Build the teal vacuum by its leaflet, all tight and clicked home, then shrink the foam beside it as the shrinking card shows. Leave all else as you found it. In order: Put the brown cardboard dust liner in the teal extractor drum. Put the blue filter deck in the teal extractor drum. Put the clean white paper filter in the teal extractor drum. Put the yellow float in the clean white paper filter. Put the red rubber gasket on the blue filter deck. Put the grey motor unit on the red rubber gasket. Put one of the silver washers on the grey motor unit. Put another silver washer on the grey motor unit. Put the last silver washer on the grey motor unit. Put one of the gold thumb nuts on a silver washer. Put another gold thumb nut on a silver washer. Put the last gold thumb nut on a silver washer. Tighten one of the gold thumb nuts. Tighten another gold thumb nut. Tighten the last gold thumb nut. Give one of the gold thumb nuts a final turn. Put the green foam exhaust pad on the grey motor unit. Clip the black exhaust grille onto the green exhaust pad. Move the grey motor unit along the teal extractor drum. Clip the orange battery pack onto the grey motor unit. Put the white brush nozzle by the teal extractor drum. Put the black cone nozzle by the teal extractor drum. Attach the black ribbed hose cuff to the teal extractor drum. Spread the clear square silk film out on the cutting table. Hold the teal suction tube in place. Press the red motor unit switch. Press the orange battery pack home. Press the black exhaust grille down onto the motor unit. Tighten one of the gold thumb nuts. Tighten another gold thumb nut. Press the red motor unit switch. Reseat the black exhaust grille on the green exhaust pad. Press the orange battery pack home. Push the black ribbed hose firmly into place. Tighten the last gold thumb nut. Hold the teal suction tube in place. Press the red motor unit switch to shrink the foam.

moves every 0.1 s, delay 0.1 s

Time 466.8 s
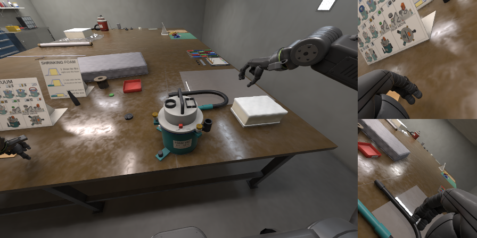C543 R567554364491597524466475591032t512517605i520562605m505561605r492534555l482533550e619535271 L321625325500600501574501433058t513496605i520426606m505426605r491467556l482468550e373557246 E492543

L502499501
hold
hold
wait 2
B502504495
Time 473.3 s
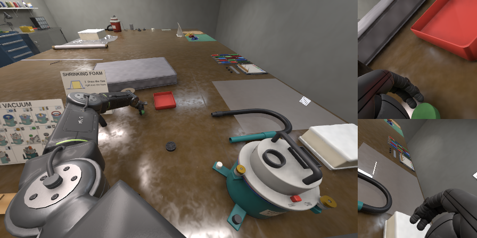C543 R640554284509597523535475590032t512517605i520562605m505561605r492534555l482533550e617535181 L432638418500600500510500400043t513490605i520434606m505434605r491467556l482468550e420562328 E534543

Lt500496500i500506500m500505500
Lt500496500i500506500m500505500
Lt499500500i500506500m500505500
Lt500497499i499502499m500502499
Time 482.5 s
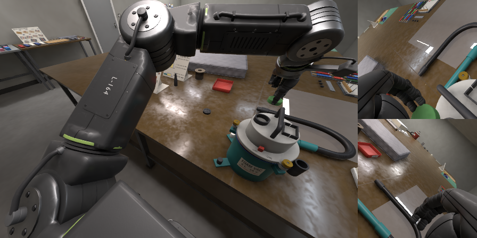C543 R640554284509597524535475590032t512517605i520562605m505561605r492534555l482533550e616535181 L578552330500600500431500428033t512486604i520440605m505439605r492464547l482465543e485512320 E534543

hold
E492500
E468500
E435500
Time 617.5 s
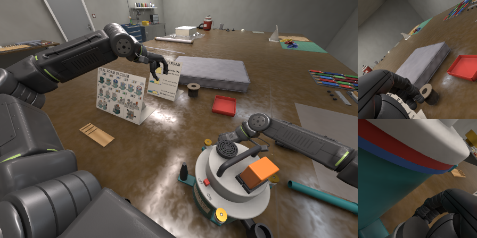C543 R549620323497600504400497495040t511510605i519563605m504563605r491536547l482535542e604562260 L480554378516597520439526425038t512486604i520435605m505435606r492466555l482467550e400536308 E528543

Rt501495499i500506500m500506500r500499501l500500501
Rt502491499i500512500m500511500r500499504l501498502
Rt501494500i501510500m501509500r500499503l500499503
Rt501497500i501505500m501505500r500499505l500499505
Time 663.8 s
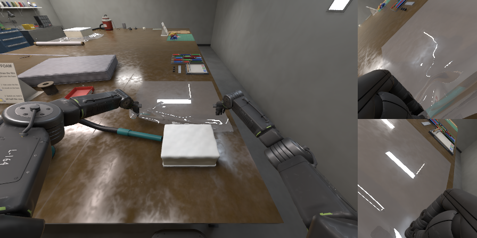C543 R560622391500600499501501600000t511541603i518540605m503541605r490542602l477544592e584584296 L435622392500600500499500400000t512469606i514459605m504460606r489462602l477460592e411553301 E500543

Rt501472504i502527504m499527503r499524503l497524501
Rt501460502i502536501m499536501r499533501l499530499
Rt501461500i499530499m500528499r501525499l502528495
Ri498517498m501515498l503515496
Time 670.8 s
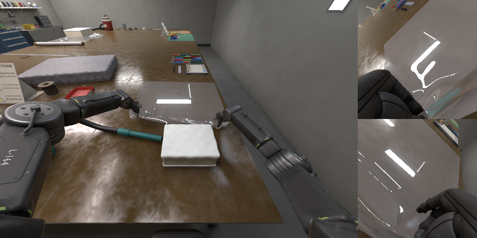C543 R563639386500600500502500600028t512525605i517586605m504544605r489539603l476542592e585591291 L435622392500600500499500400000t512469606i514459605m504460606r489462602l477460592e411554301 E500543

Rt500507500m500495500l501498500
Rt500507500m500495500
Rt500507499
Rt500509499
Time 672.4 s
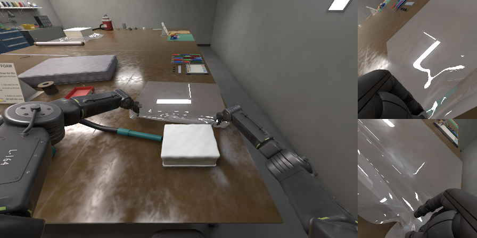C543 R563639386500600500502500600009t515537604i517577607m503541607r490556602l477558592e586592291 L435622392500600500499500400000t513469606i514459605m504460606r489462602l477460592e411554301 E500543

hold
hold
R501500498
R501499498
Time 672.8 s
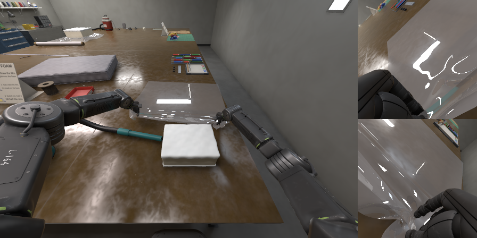C543 R563639386500600500502500600007t516539603i517577607m502541607r490556602l477558592e585591291 L435622392500600500499500400000t513469606i514459605m504460606r489462602l477460592e411554301 E500543

R501495498
R501489498
R501482499
R500477499t498507497
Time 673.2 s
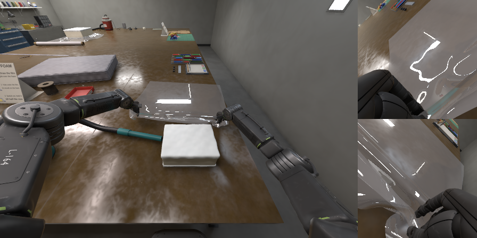C543 R563637386500600500502500600000t517545601i517577607m503539606r490556602l477558592e586591290 L435622392499600500499500400000t513469606i514459605m504460606r489462602l477460592e411553301 E500543

R500473499t498503499
R500471499
R500470499
R500472498t498500500
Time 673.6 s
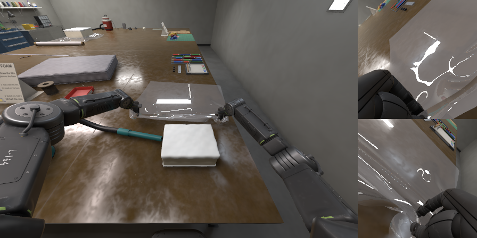C543 R563627386500600500502500600000t516550599i517577607m504534604r490556602l477558592e588588291 L435622392500600500499500400000t513469606i514459605m504460606r489462602l477460592e411553301 E500543

R500481498
hold
hold
hold
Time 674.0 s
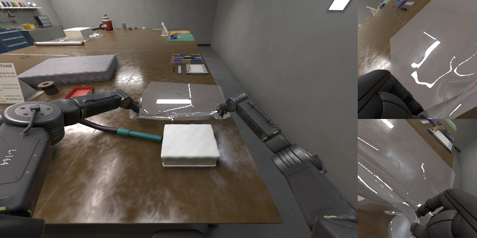C543 R563622386500600500502500600000t515549599i517577607m504534603r490556602l477558592e589586292 L435622392500600500499500400000t513469606i514459605m504460606r489462602l477460592e411553301 E500543

hold
hold
hold
hold
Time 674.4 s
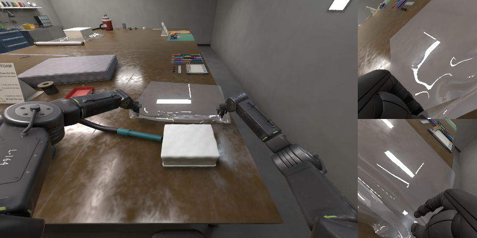C543 R563622386500600500502500600000t515550599i517577607m504534603r490556602l477558592e589586292 L435622392499600500499500400000t513469606i514459605m504460606r489462602l477460592e411553301 E500543

Rt498490505i501504498m500504502r500495500l500496500
Rm500505502r500494500l500495500
Rt498489504i500503498m500507501r500494500l500495500
Ri500498499m500506501r500494500l500495500
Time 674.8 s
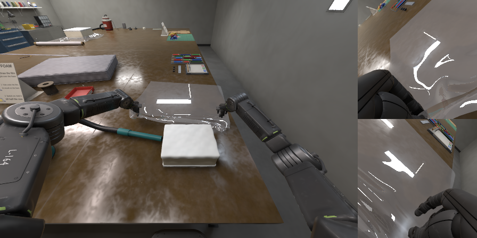C543 R563622386500600500502500600003t514543603i518580606m504537604r490551603l477554592e589586292 L435622392499600500499500400000t513469606i514459605m504460606r489462602l477460592e411553301 E500543

Ri500496500r500494500l500495500
Ri500495500r500494500l500495500
Ri500495500r500495499l500495500
Ri500495500l500495500
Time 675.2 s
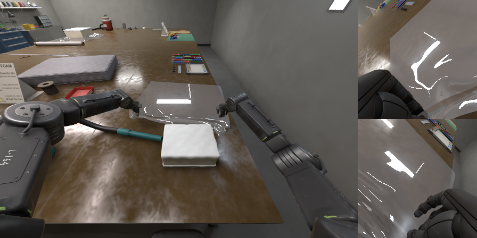C543 R563622386500600500502500600005t514540603i518575605m504540604r489544603l477548592e589586292 L435622392499600500499500400000t513469606i514459605m504460606r489462602l477460592e411553301 E500543

Ri500495500
Ri500495500
Ri500495500
Ri500495500
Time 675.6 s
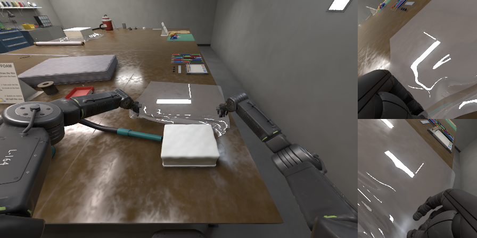C543 R563622386500600500502500600002t514540603i518569605m504540604r489542602l477544592e589586292 L435622392499600500499500400000t513469606i514459605m504460606r489462602l477460592e411553301 E500543

Ri500495500
Ri500495500
Ri500495500
Ri500495500
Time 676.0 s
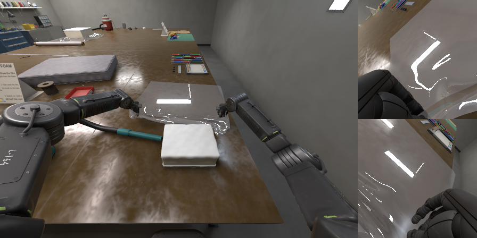C543 R563622386500600500502500600000t514540603i518562605m504540604r489542602l477544592e589586292 L435622392499600500499500400000t513469606i514459605m504460606r489462602l477460592e411553301 E500543

Ri500495500
Ri500495500
Ri500495500
Ri500495500
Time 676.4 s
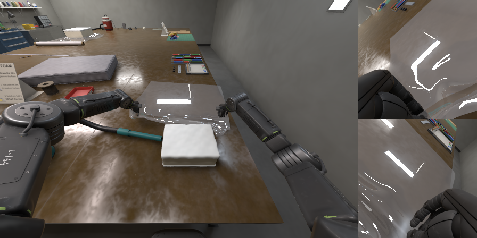C543 R563622386500600500502500600000t514540603i518557605m504540604r489542602l477544592e589586292 L435622392499600500499500400000t513469606i514459605m504460606r489462602l477460592e411553301 E500543

Ri500495500
Ri500495500
Ri500495500
Ri500494500
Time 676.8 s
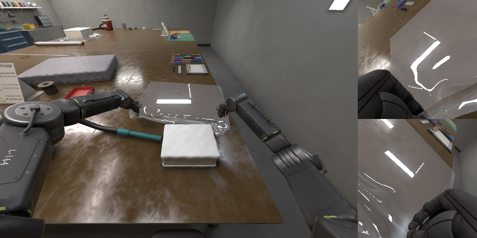C543 R563622386500600500502500600000t514540603i518551606m504540604r489542602l477544592e589586292 L435622392499600500499500400000t513469606i514459605m504460606r489462602l477460592e411553301 E500543

Ri500494500
Ri500493500
Rt499500500i500497499m500501501
Rt499504499i500497498r500500501
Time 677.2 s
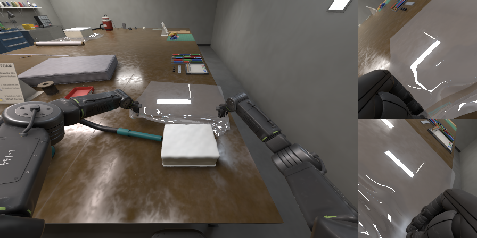C543 R563622386500600500502500600000t514537604i518546607m504541605r489542602l477544592e589586292 L435622392499600500499500400000t513469606i514459605m504460606r489462602l477460592e411553301 E500543

Rt499494501i500507500m499510502r499510503l498509502
Rt499474503i501520502m499524503r499522503l497522502
Rt499462501i501530500m500538500r499536500l500533498
Rt500466499i499526499r501529498
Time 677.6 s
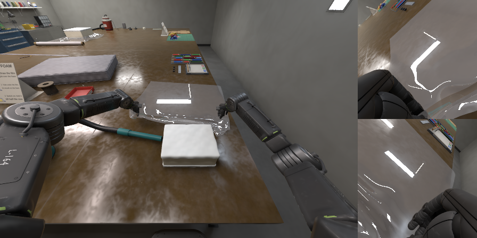C543 R563622386500600500502500600021t513524607i518559607m503556608r488557605l474558594e589586292 L435622392499600500499500400000t513469606i514459605m504460606r489462602l477460592e411553301 E500543

Ri499517498l502515496
Rm500507498r501507498l502507497
Rm500503499l501504498
hold
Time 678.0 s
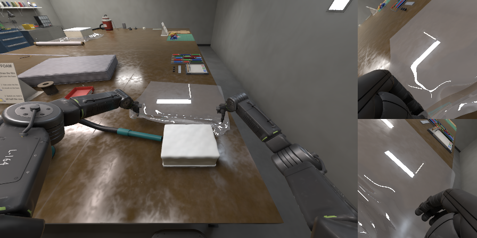C543 R563622386500600500502500600071t513498605i518581606m503581605r489581602l476580590e589586292 L435622392499600500499500400000t513469606i514459605m504460606r489462602l477460592e411553301 E500543

Rr500501500l500502499
Rl500501500
hold
hold
hold
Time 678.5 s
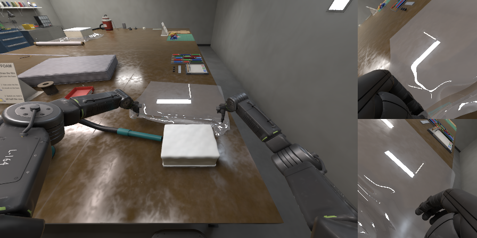C543 R563622386500600500502500600072t513497605i518581606m503582605r489582602l477582589e589586292 L435622392499600500499500400000t513469606i514459605m504460606r489462602l477460592e411553301 E500543

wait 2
R500500499
R501503502
R501507505500499500500
R501509507
R502511508
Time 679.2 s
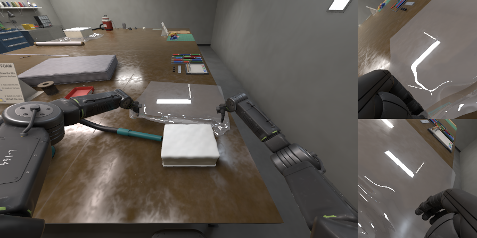C543 R563623387500600500501500600072t513497605i518581606m503582605r489582602l477582589e588586292 L435622392499600500499500400000t513469606i514459605m504460606r489462602l477460592e411553301 E500543

R502511508
R502510508501500500500
R502507505
hold
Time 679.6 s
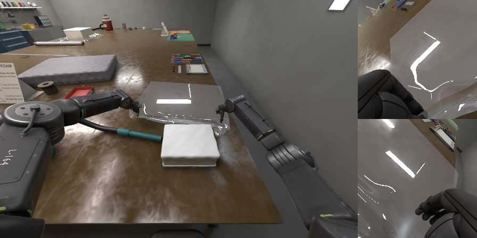C543 R564627390500600499501501600072t513497605i518581606m503582605r489582602l477582589e585586294 L435622392499600500499500400000t513469606i514459605m504460606r489462602l477460592e411553301 E500543

hold
hold
hold
R500512499
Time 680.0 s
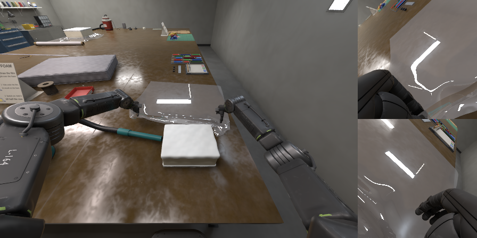C543 R564628391500600500501500600072t513497605i518581606m503582605r489582602l477582589e584586294 L435622392499600500499500400000t513469606i514459605m504460606r489462602l477460592e411553301 E500543

R500524499
R500526498
R500521498
R500514498
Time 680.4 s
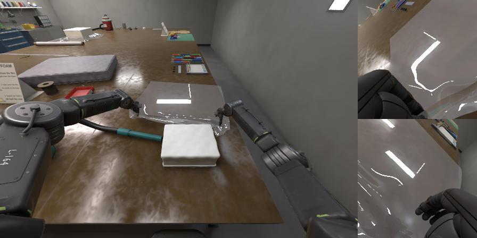C543 R564635391500600500501500600072t513497605i518581606m503582605r489582602l477582589e582588294 L435622392500600500499500400000t513469606i514459605m504460606r489462602l477460592e411553301 E500543

R500512498
R500508498
hold
hold
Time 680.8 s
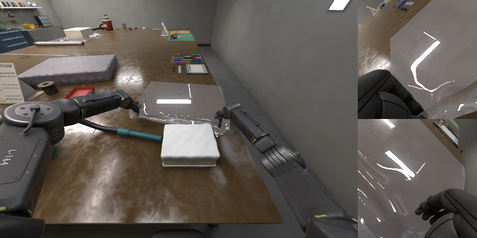C543 R564639391500600500501500600072t513497605i518581606m503582605r489582602l477582589e581590294 L435622392499600500499500400000t513469606i514459605m504460606r489462602l477460592e411553301 E500543

hold
R500500499m500500501
Rt500505500i500496500m500494501r500495500l500496502
hold
Rm500495500l500496502
Rt500504500i500497500m500495500r500495500l500496501
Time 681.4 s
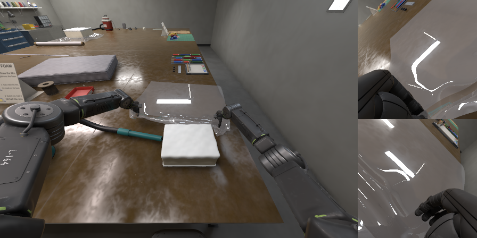C543 R564639391500600501501499600066t513500605i518578606m503579605r489578602l477579590e581590294 L435622392500600500499500400000t513469606i514459605m504460606r489462602l477460592e411553301 E500543

Rt500505500i500496500m500495500r500495500l500495501
Rm500495500r500495500l500495501
Rt500505500i500497500m500495500r500495500l500494500
Rt500505500i500496500m500495500r500495500l500495500
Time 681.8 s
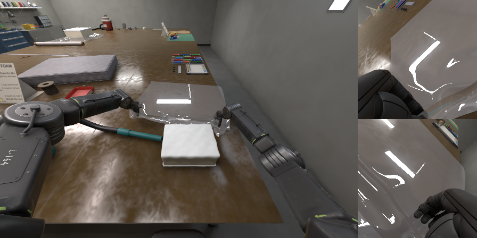C543 R564639391500600500501500600057t513504605i518574606m503575605r489573602l477573592e581590294 L435622392500600500499500400000t513469606i514459605m504460606r489462602l477460592e411553301 E500543

Rm500495500r500495500l500496500
Rt500505500i500496500m500495500r500495500l500495500
Rt500505500i500496500m500495500r500495500l500495500
Rt500505500i500496500m500495500r500495500l500495500
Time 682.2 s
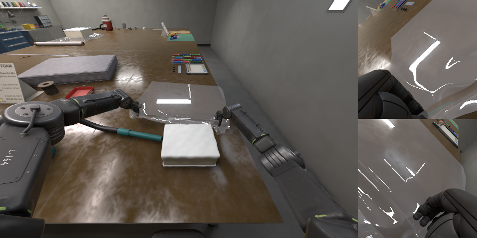C543 R564639391500600500501500600049t513508604i518571606m504569605r489567602l477567592e581590294 L435622392500600500499500400000t513469606i514459605m504460606r489462602l477460592e411553301 E500543

Rt500505500i500496500m500495500r500495500l500495500
Rt500504500i500495500m500495500r500495500l500495500
R500500499t500504500i500495500m500495500r500495500l500495500
Rt500505500i500495500m500495500r500495500l500495500
